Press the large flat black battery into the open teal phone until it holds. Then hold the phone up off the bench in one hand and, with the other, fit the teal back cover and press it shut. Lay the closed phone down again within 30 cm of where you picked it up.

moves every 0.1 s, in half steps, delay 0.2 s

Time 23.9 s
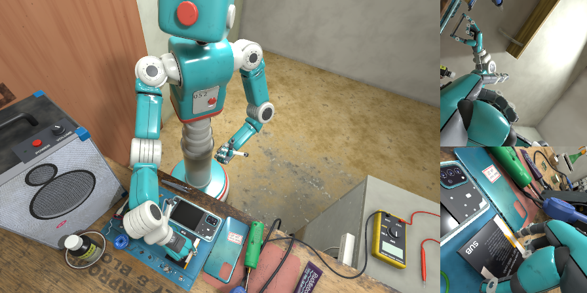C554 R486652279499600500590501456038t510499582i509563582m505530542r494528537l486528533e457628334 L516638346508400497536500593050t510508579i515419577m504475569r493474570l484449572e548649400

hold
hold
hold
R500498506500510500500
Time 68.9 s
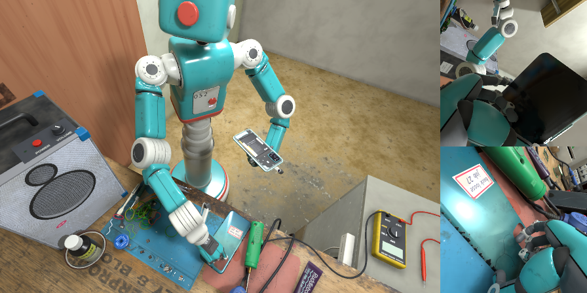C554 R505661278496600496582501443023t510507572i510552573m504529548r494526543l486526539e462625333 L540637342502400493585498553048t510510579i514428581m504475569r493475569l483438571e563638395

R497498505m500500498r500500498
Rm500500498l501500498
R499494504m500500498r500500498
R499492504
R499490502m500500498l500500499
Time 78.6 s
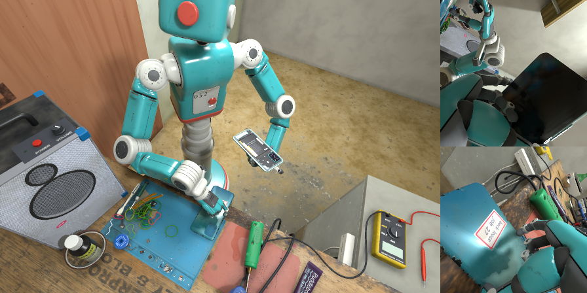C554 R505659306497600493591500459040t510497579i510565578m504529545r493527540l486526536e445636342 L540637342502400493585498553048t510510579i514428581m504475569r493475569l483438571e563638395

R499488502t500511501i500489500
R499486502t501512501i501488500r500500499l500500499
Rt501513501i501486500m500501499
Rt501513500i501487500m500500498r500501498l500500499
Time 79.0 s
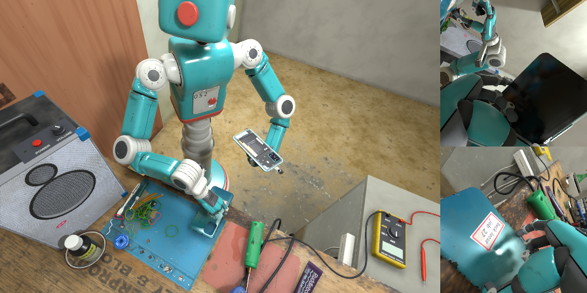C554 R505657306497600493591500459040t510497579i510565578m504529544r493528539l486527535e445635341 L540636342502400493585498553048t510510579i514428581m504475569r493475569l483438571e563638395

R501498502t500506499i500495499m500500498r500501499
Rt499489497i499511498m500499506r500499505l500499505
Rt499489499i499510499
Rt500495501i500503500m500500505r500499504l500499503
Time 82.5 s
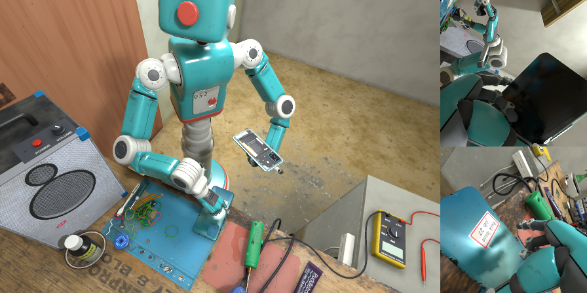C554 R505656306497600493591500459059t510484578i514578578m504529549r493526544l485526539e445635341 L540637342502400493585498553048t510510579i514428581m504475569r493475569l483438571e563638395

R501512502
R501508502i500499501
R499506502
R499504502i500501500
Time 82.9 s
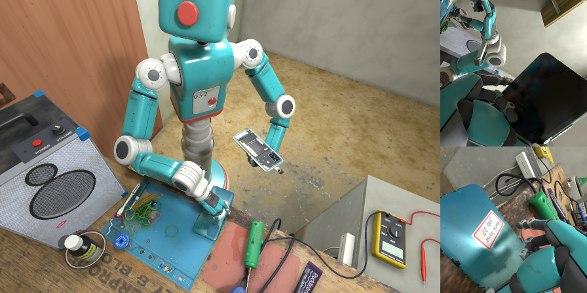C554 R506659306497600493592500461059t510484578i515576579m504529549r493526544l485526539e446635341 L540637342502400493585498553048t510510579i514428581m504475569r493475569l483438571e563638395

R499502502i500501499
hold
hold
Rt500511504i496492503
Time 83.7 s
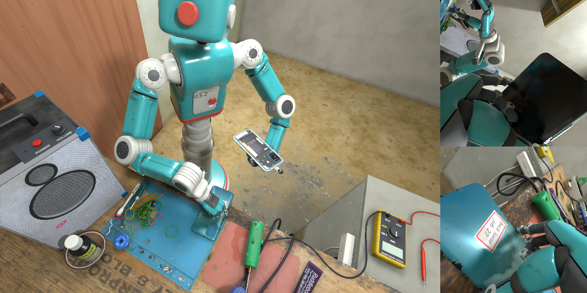C554 R506659306497600493592500461049t510491580i510570581m504529549r493526544l485526539e446636342 L540636342502400493585498553048t510510579i514428581m504475569r493475569l483438571e563638395

Rt500515504i501489503m500500498r500500498l501500499
Rl501500498
hold
Rt500513503m500500498r500500498
hold
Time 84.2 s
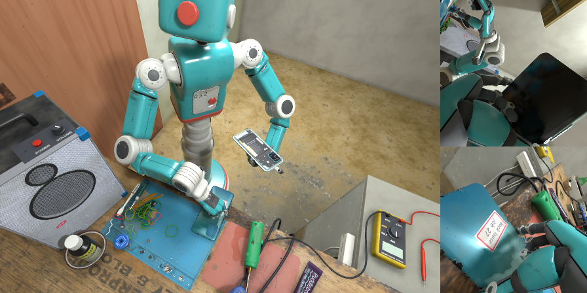C554 R506659306497600493592500461048t510492581i511571581m504529547r493526542l486526537e446636342 L540636342502400493585498553048t510510579i514428581m504475569r493475569l483438571e563638395

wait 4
Rt499514503i500487503m500500499r500501499l500501499
R501498502t499516503i500485504m500500498
R500496500t499517503i500484504r500500498l500500499
R498496501t499519503i500483504m500500498r500500498l500500499
R499496502t499513502i500490502
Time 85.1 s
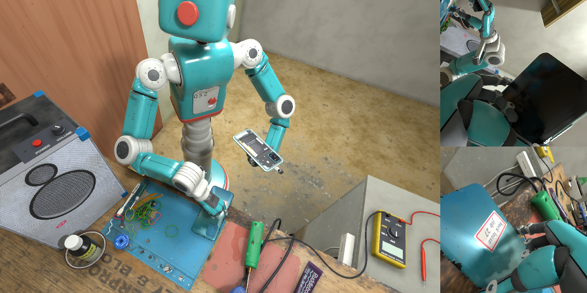C554 R506659306497600493592500461047t509492581i511569582m505529544r493527540l486527536e446635341 L540636342502400493585498553048t510510579i514428581m504475569r493475569l483438571e563638395

R499492502
R499490502t501513502i499491502m500500501r500501500
R499486502t501513501i499490502
R499478502t501511500i499491501m499500500
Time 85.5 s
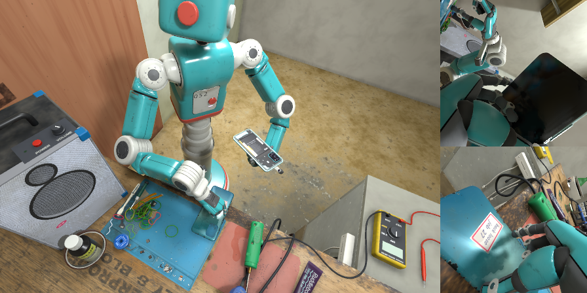C554 R506657306497600493592500461033t509502583i511561584m505529543r494527538l486527535e446635341 L540637342502400493585498553048t510510579i514428581m504475569r493475569l483438571e563638395

R499474502t501509499i500491500m500500499r500500499l500501499
R499480502t500490499i499508498m500500505r500499505l500499504
Ri500512498m500500504r500499503l500499503
Ri500510498m500500504
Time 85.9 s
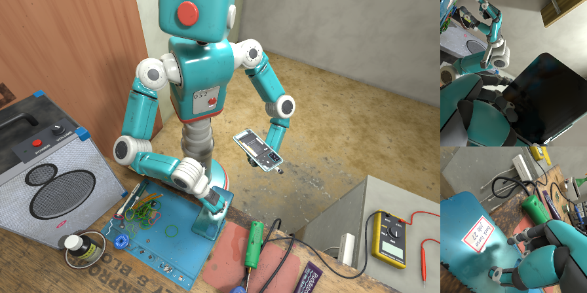C554 R506653306497600493592500461019t510511583i510553585m504529544r494527539l486527535e446634340 L540636342502400493585498553048t510510579i514428581m504475569r493475569l483438571e563638395

Rm500500502r500500501l500500501
Rt501495500i503502500m500500502r500500501
Rt501492499i503506499
Rt501490498i503506499r500500501
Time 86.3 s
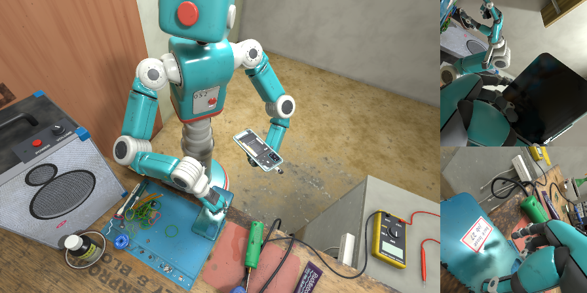C554 R506653306497600493592500461037t510498582i511563583m504529548r494527542l486526538e446634340 L540637342502400493585498553048t510510579i514428581m504475569r493475569l483438571e563638395

Rt500489496i502506498
Ri502506498
Ri501506498
Rt500497499
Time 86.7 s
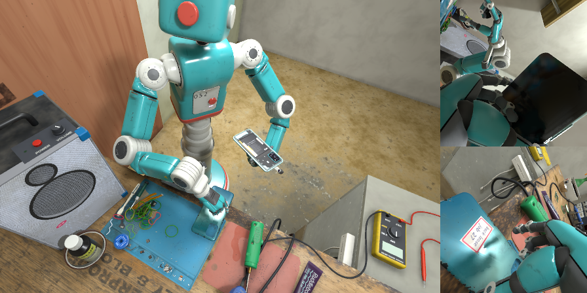C554 R506653306497600493592500461053t510487579i514570581m504529549r494527543l486526538e446634340 L540637342502400493585498553048t510510579i514428581m504475569r493475569l483438571e563638395

Ri500504498
Ri500504498
hold
Ri500501500
Ri500501500
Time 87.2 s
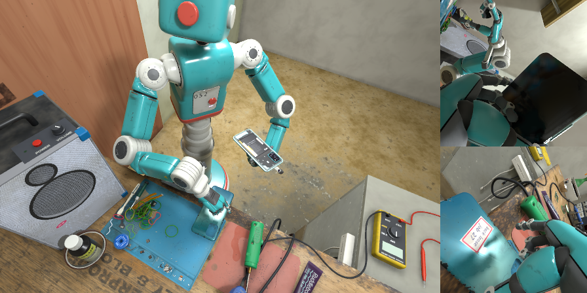C554 R506653306497600493592500461058t510485578i515577579m504529549r494527543l486526538e446634340 L540637342502400493585498553048t510510579i514428581m504475569r493475569l483438571e563638395

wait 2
R494498493
R489498482
R483500467
R478500456499502498500
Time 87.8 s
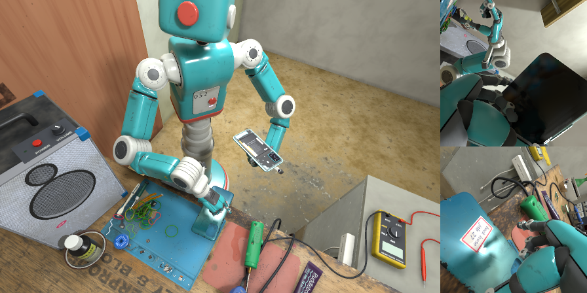C554 R505653304497600493592500461059t511484578i515578578m504529549r494527543l486526538e446633339 L540637342502400493585498553048t510510579i514428581m504475569r493475569l483438571e563638395

R474500451
R474500449
R481508462498500499500
R489516480
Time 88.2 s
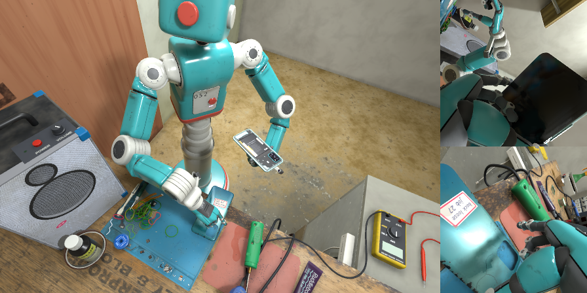C554 R501654295498600493592499460059t511484578i515578578m504529549r494527543l486526538e446630337 L540637342502400493585498553048t510510579i514428581m504475569r493475569l483438571e563638395

R494518493
R498516501
R501512502
R499508502
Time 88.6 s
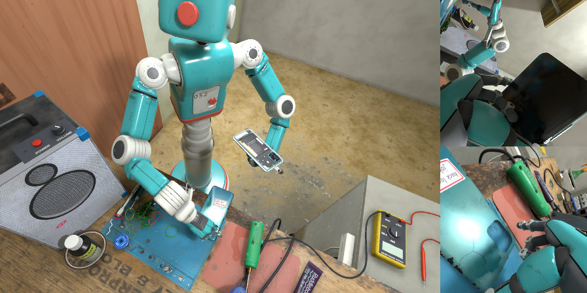C554 R499657290499600492592498461059t511484578i515578578m504529549r494527543l486526538e447631337 L540636342502400493585498553048t510510579i514428581m504475569r493475569l483438571e563638395

R499506502
hold
hold
hold
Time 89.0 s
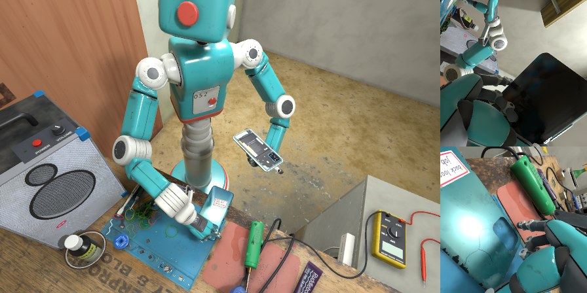C554 R499659290499600492592498460059t511484578i515578578m504529549r494527543l486526538e447631338 L540637342502400493585498553048t510510579i514428581m504475569r493475569l483438571e563638395

Rt499513504i495487504r500500501l501500501
hold
Rt499513503
Rt500508503i499498501
Rt501513503i500493502m500500499r500500499l500500499
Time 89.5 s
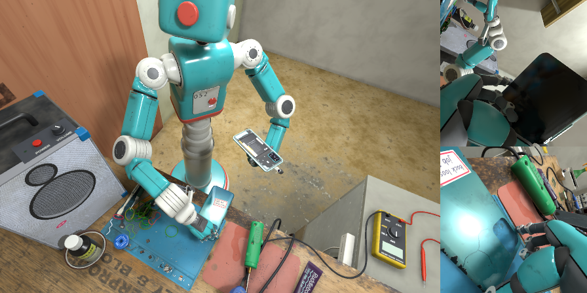C554 R499659290499600492592498460049t509490580i511569582m504529549r494527544l486526539e447631338 L540636342502400493585498553048t510510579i514428581m504475569r493475569l483438571e563638395

Rt501515503i501491502m500500498r500500498l500500498
hold
R501502502t500513502i500490502m500500498r500500498l500500498
Rm500500498r500500498
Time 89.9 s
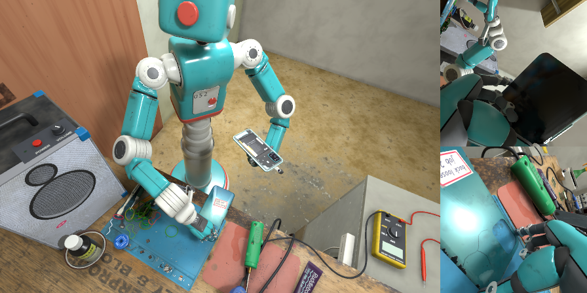C554 R499659290499600492592498460046t510493581i510569582m504529548r494527543l486526538e447631338 L540636342502400493585498553048t510510579i514428581m504475569r493475569l483438571e563638395

Rt501513502m500500498l500500498
hold
Ri500491502m500500498r500500498
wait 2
R499500504t500514503m500500498r500501499l500501499
R499498504
R501496502
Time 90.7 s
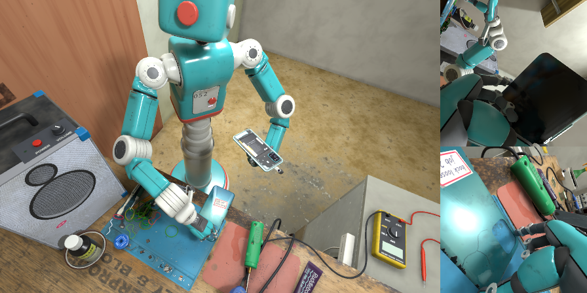C554 R499659290499600492592498460046t510493581i510568582m504529544r494527539l486526535e447631338 L540636342502400493585498553048t510510579i514428581m504475569r493475569l483438571e563638395

R501496502
R501496502i500492502
R501496502t501513501
hold
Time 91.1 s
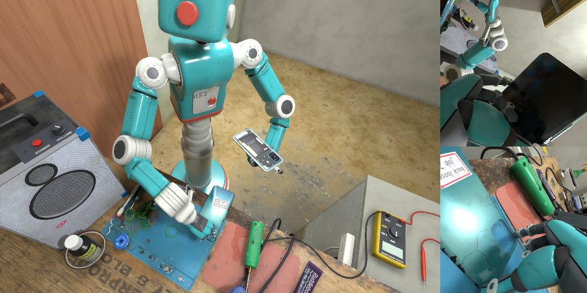C554 R498658290499600492592498460041t509496582i510564583m504529542r494527538l486527535e447631337 L540636342502400493585498553048t510510579i514428581m504475569r493475569l483438571e563638395

hold
hold
Ri500499500
hold
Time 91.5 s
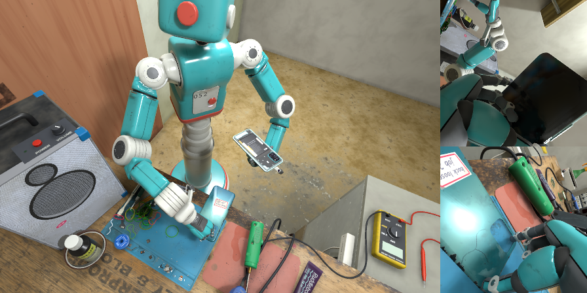C554 R498657290498600492592498460032t510501583i510557585m504529542r494528538l486527535e447631337 L540636342502400493585498553048t510510579i514428581m504475569r493475569l483438571e563638395

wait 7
R501494502
R501490502
R501488504
R500488506500502500500t500503500i500498500
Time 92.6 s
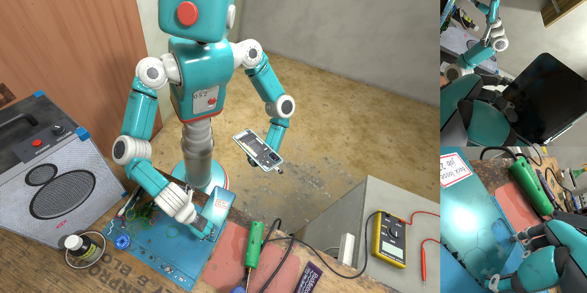C554 R499657290499600492592498460027t510506583i510557585m504529542r494528538l486527535e447630337 L540637342502400493585498553048t510510579i514428581m504475569r493475569l483438571e563638395

R495490512501506502500t500491499i500506498m500500506r500499505l500499504
R492494517502514501500
R490498525505522503500m500500506
R490498532505528503500l500500502
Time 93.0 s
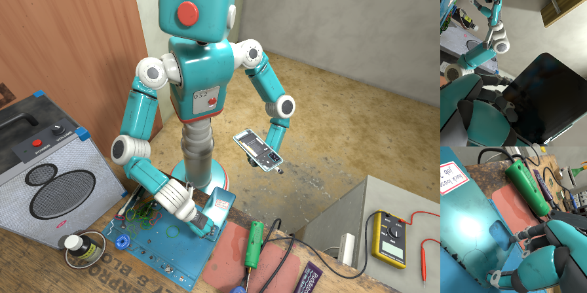C554 R498655292497600493590499456032t510502583i510560583m504529546r494526542l486526537e445631338 L540636342502400493585498553048t510510579i514428581m504475569r493475569l483438571e563638395

R489498536505530503500
R488498534505528503500
R491498529505524503500
R493498520503518503500
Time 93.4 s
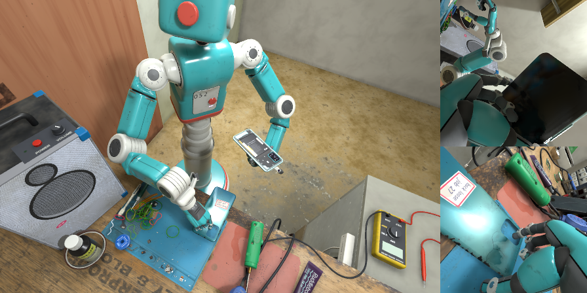C554 R496655298494600497579503439037t510499582i510563583m504529549r494527543l486526539e442633340 L540636342502400493585498553048t510510579i514428581m504475569r493475569l483438571e563638395

R497498511
hold
R499498502500500500500
hold
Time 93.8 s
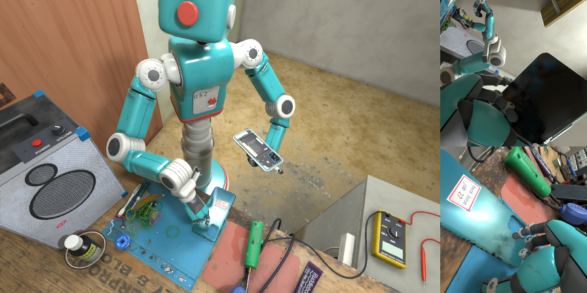C554 R495655301493600499574505433037t510499582i510563583m504529549r494527543l486526539e441633341 L540636342502400493585498553048t510510579i514428581m504475569r493475569l483438571e563638395

hold
Rt501498500i502504499
Rt501495499
Rt501495499i502504499
Rt500495499i502504499
Rt500496499i502504499
Rt500496499i502504499
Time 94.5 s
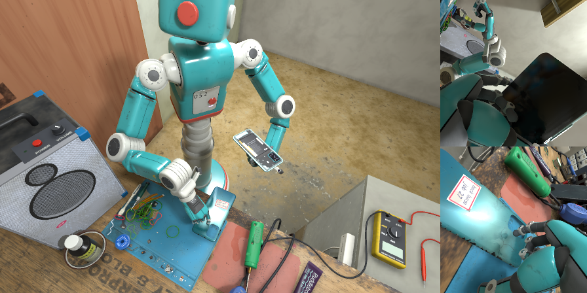C554 R495655301493600499574505433044t511494581i512567582m504529549r494527543l486526539e441633341 L540637342502400493585498553048t510510579i514428581m504475569r493475569l483438571e563638395

Rt500496498
Rt500496499i501502500
Ri501502500
hold
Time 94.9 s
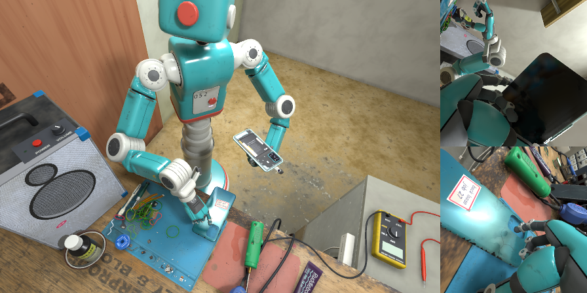C554 R495655301493600499574505433051t511489580i514571581m504529549r494527543l486526539e441633341 L540637342502400493585498553048t510510579i514428581m504475569r493475569l483438571e563638395

Rt500498499i501503499
Rt499497499i500504498
Rt500498499i500504498
Ri500503498
Rt500498499i500501499
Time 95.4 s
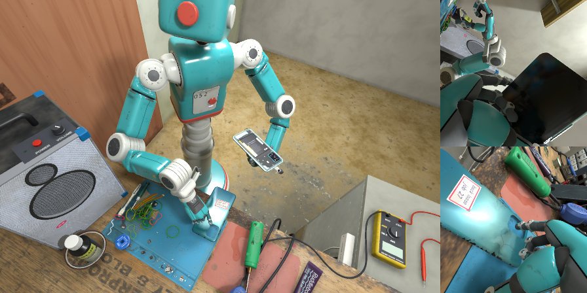C554 R495655301493600499574505433056t510486579i515576579m504529549r494527543l486526539e441633341 L540637342502400493585498553048t510510579i514428581m504475569r493475569l483438571e563638395

hold
Rt500501500i500498501
hold
R501504504
R503512503500502500500t500502501
R503516503
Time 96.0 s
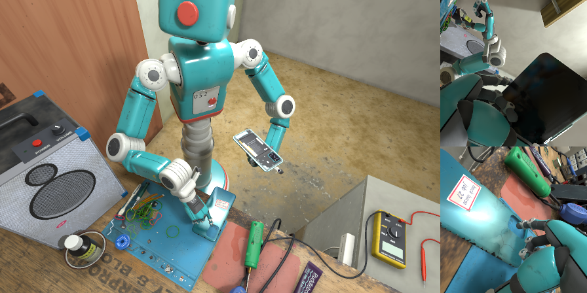C554 R495655301493600499574505433057t511486578i515576579m504529549r494527543l486526539e441633341 L540637342502400493585498553048t510510579i514428581m504475569r493475569l483438571e563638395

R501514504
R499510502
R499506502t500499500
R499502504
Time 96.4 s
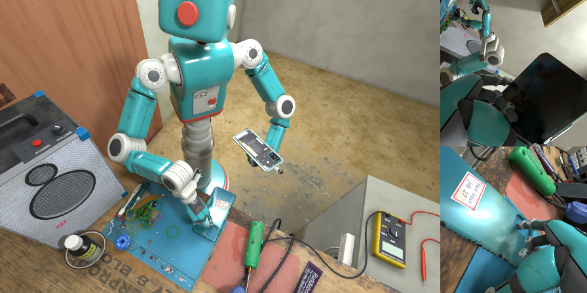C554 R495658301493600500573505432055t511487579i515575579m504529549r494527543l486526539e441635342 L540637342502400493585498553048t510510579i514428581m504475569r493475569l483438571e563638395

R500500508
R502500514t500498499i500498501
R501498520i500498501
R502498524i501498501
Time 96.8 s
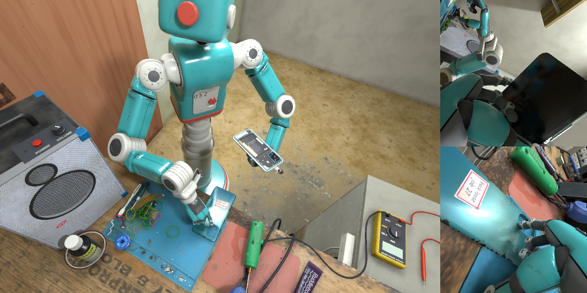C554 R495659302493600499573505432056t511486579i514576579m504529549r494527543l486526539e441635343 L540637342502400493585498553048t510510579i514428581m504475569r493475569l483438571e563638395

R503498526
R502500524i502498501
R501500518i502498501
R502500514t500501500
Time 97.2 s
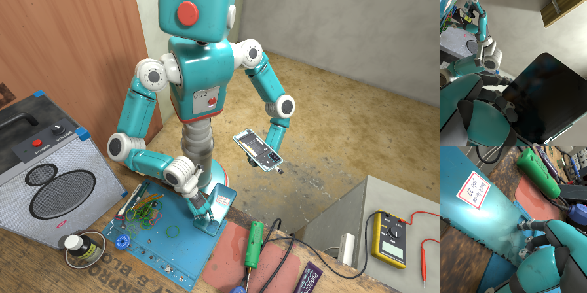C554 R496659306493600499573505432057t511485578i514575579m504529549r494527543l486526539e440636344 L540636342502400493585498553048t510510579i514428581m504475569r493475569l483438571e563638395

R501498512i502498501
hold
R500500506t500502501i501499501
hold
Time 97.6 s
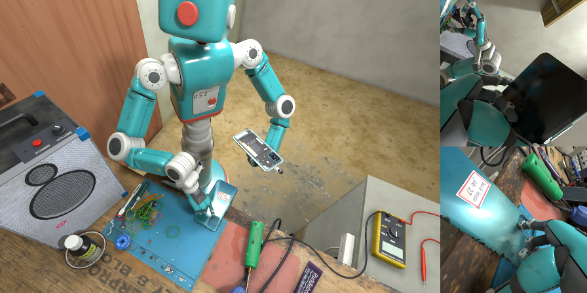C554 R496659309493600500573505432056t511486578i515575579m504529549r494527543l486526539e440636345 L540637342502400493585498553048t510510579i514428581m504475569r493475569l483438571e563638395

Ri499500500
R501498502501500502500i499503498
Rt500499500i498502499
Ri499502499
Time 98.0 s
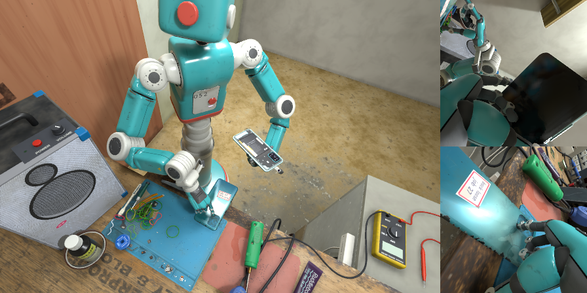C554 R496659309493600500573505432055t511487579i515576580m504529549r494527543l486526539e440636345 L540636342502400493585498553048t510510579i514428581m504475569r493475569l483438571e563638395

R498500501i500502499
Rt500498499i501502499
Ri502502499
R499498502i503502499
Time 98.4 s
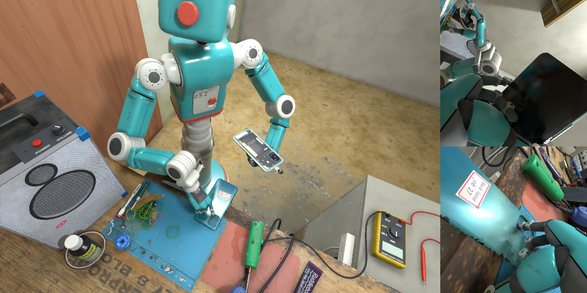C554 R496659309492600500573506432057t511486579i514577579m504529549r494527543l486526539e440636345 L540636342502400493585498553048t510510579i514428581m504475569r493475569l483438571e563638395

R500494500
R500490500
R501484502i499501499
R503480505499498498500t500501500i498500500
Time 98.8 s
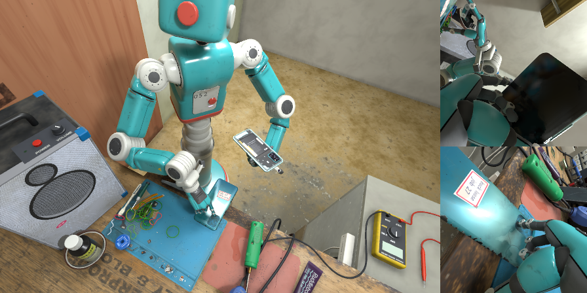C554 R496658309492600500573506432059t511485578i517579578m504529549r494527543l486526539e440636344 L540637342502400493585498553048t510510579i514428581m504475569r493475569l483438571e563638395

R511478510499494498500
R523482517498488499500i499501499
R542494526495478495500t500502501
R550502530495474495500
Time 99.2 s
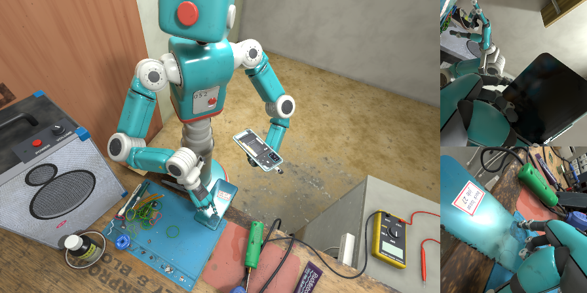C554 R499654310493600499576505435058t511486578i515578578m504529549r494527543l486526539e442635343 L540636342502400493585498553048t510510579i514428581m504475569r493475569l483438571e563638395

R545506529497476495500
R533504524497482497500i500502499
R523502517497488497500t500499500
R513500509499492498500
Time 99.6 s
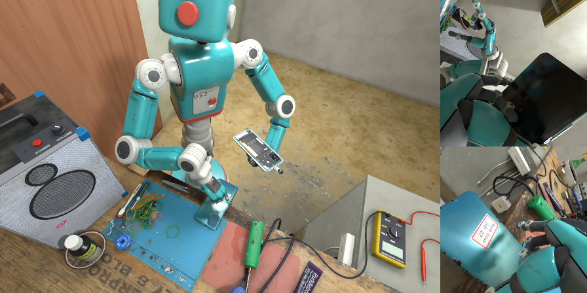C554 R508655315497600495586500448056t511487579i515577579m504529549r494527543l486526539e446637343 L540637342502400493585498553048t510510579i514428581m504475569r493475569l483438571e563638395

R505500505
Rt500498499
hold
hold
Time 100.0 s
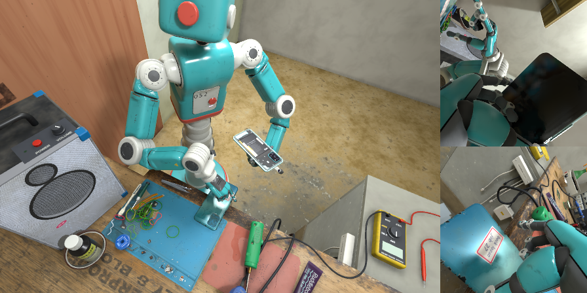C554 R510655316498600495588499452059t511485578i515579578m504529549r494527543l486526539e448638343 L540637342502400493585498553048t510510579i514428581m504475569r493475569l483438571e563638395

hold
hold
R498500501
Rt500501500
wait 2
Ri500499500
Rt500501501i499497501
Rt500504502i497495502
Rt500506501i496494501
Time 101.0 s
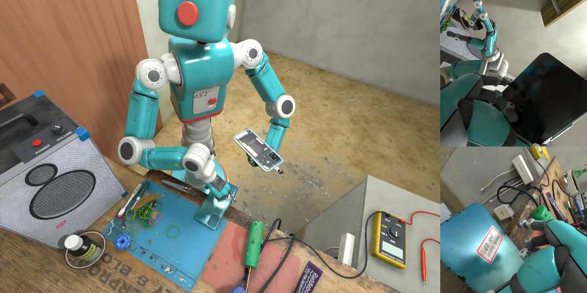C554 R510655316498600495587499452057t510486578i515577578m504529549r494527543l486526539e447638343 L540637342502400493585498553048t510510579i514428581m504475569r493475569l483438571e563638395

Rt499505501i496494501
hold
Rt499501500i499498500
Rt500501500
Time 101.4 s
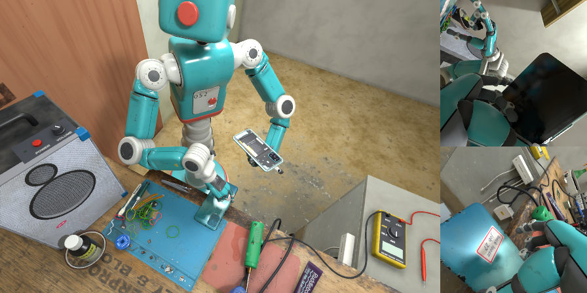C554 R510655316498600495587499452047t510492580i510569580m504529549r494527543l486526539e447638343 L540637342502400493585498553048t510510579i514428581m504475569r493475569l483438571e563638395

hold
Rt501504502i502499501
Rt501498500
Ri502499501
Rt501495498i503501500
hold
Rt500498500
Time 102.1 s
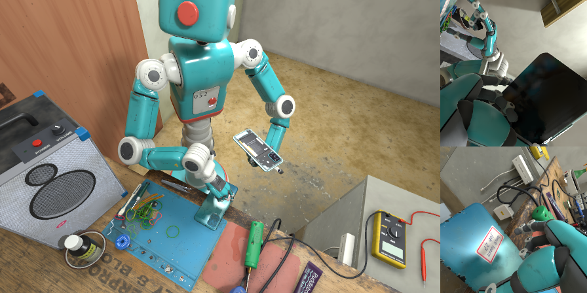C554 R510655316498600495587499452048t510491580i512569581m504529549r494527543l486526539e447638343 L540637342502400493585498553048t510510579i514428581m504475569r493475569l483438571e563638395

hold
hold
Rt500497499
Rt500496498
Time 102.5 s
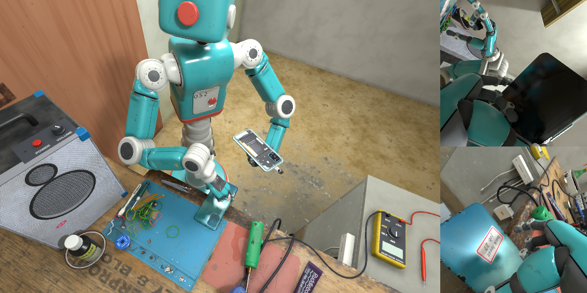C554 R510655316498600495587499452051t511488580i514570581m504529549r494527543l486526539e447638343 L540637342502400493585498553048t510510579i514428581m504475569r493475569l483438571e563638395

hold
hold
R501504504t499500500
R502510506498500501500t500501501
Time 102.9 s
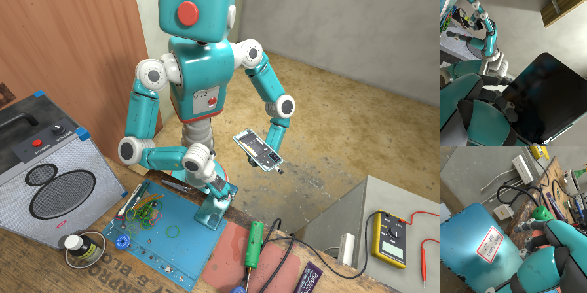C554 R510655316498600495587499452055t511485578i514570581m504529549r494527543l486526539e447638343 L540637342502400493585498553048t510510579i514428581m504475569r493475569l483438571e563638395

R502512506
R499512504
Rt500498499
R499502502
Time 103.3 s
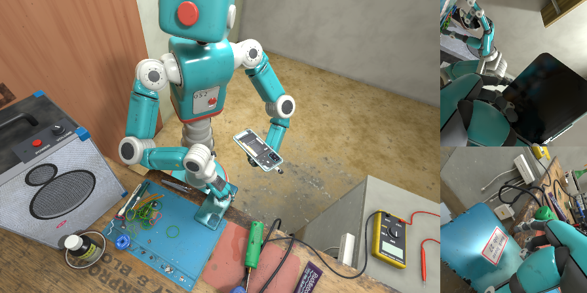C554 R511658317498600494587499452054t510486579i514570581m504529549r494527543l486526539e447639344 L540637342502400493585498553048t510510579i514428581m504475569r493475569l483438571e563638395

hold
Rt500501500
Rt500501500
hold
Rt500502501
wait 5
Rt500499500
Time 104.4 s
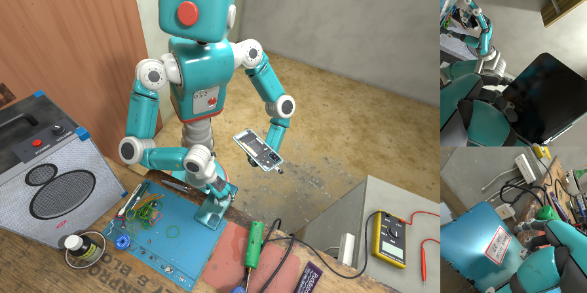C554 R511658317497600494587499452054t510485579i514570581m504529549r494527543l486526539e447639344 L540637342502400493585498553048t510510579i514428581m504475569r493475569l483438571e563638395

hold
hold
Rt500498499
hold
hold
hold
Rt500501500
hold
hold
Rt500502501
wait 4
Rt500499500
hold
hold
Rt500498499i500498501
Ri500501500
Ri500501500
hold
Ri500502500
